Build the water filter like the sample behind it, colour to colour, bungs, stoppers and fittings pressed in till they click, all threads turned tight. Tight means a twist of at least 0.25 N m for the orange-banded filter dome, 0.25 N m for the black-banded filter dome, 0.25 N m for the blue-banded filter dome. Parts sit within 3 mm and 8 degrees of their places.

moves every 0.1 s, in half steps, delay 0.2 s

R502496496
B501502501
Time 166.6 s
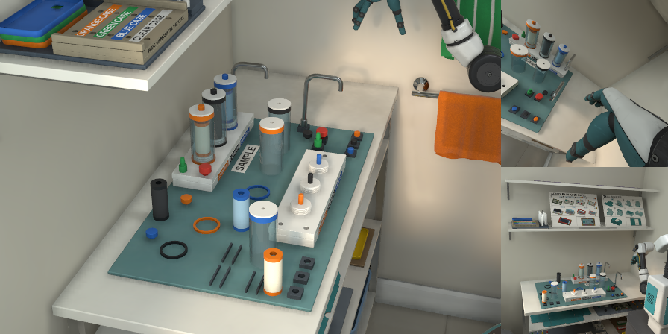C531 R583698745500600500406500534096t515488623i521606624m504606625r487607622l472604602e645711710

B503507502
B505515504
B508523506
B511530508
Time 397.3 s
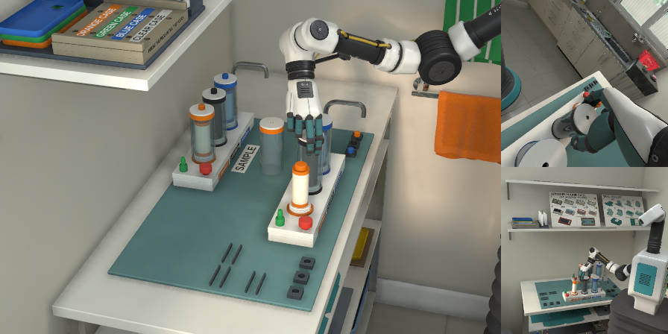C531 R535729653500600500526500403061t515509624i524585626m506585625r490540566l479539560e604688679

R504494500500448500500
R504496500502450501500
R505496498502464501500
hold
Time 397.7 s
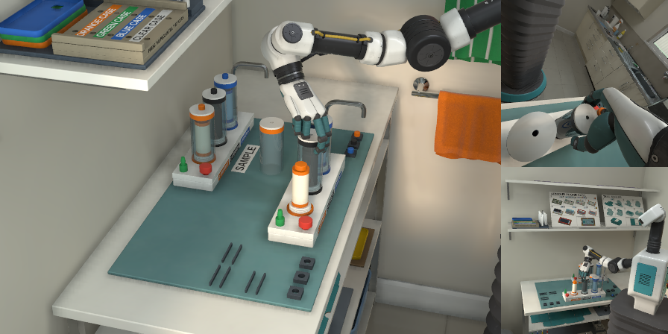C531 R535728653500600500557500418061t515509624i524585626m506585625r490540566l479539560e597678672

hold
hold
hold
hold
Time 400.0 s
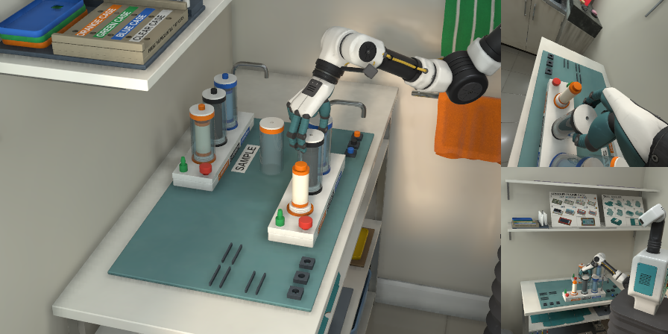C531 R535729653500600500415500447050t514515625i524580625m506580625r490540559l479540553e627708684

R503496499502616501500t504528494r500501498l500501498
R503496499502620501500
R503496499502622501500
R501496498502622501500r499502499
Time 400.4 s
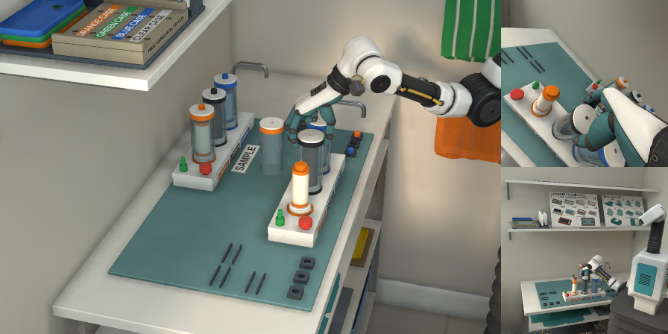C531 R535729653500600499403501523050t515515625i524580625m506579625r490541557l478541551e631711664

R501496498502622501500
R501496498502622501500
R501496498502622501500
R501496498502616501500
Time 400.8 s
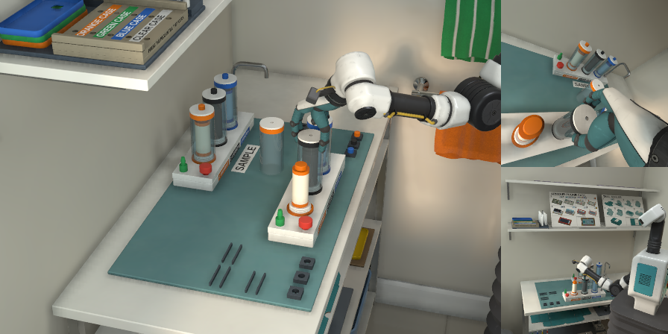C531 R535729653500600499452501588050t515514625i524580625m506579625r490543556l478542551e623702650

R502496501502606501500
R502496501503572499500
R502496501501534498500
hold
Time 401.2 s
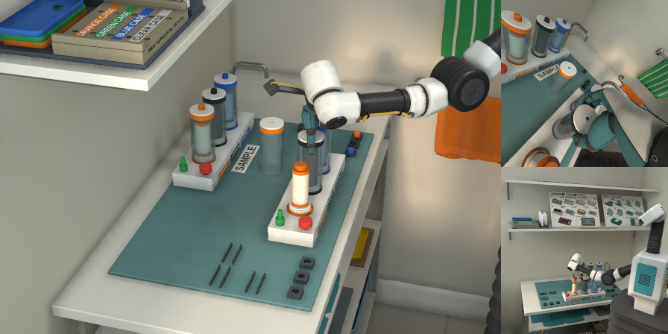C531 R535729653499600500518500598050t514514625i524580626m506579625r490543556l478541551e609687645

hold
hold
R502496501502498501500t503515498i499493499m500493498
R502496501502496501500t499500500i500499500m500499500
R503496499500492500500t500498500i500502500m500502500
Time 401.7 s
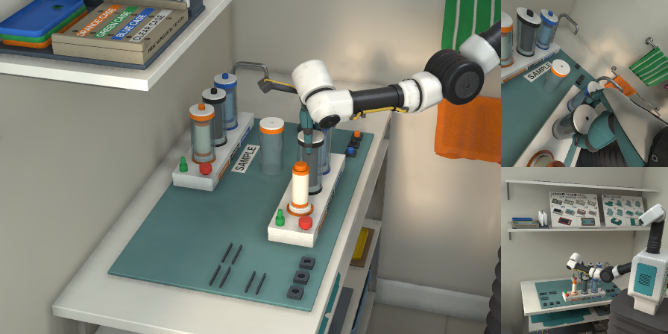C531 R535729653500600500522500597050t514514625i524580626m506579625r490543556l478541551e608686645

R503496499501486498500t500496500i500504500m500504500
R503496499501460498500t500495500i500506500m500506500r500499502l500499501
R503496499502430501500t501496500i500504500r501497503l501497503
R505496498502404501500t501499500i500501500m500502500r500499505l501498505
